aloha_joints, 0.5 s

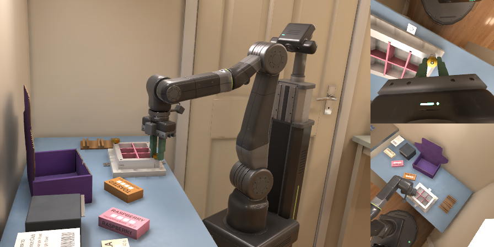R joints 18 6 93 0 81 159, 367 -169 63, 0 0 -100, -5 100 0, 24. Torso joints 220. Base. Camera 1125 685 487, -69 -67 -26, -71 70 7
[0.314, 0.109, 1.623, -0.002, 1.409, 2.776, 0.22, 0.220, 0.000, 0.000, 0.000]

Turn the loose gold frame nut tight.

[0.315, 0.102, 1.604, -0.002, 1.435, 2.782, 0.64, 0.220, 0.000, 0.000, 0.000]
